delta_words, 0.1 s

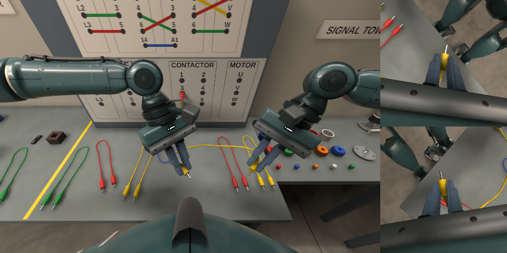R 154 312 198, -44 85 -28, -77 -20 61, 12. L -17 317 192, 31 87 -37, -78 1 -63, 12. Base. Head 0 44. Camera 491, 0 69 72, 100 0 0

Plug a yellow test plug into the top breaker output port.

R left 13 up 15 away 8 tipnear 4 cw 19 tipright 3 close 12 L left 15 up 18 away 9 ccw 18 close 12 B500500500
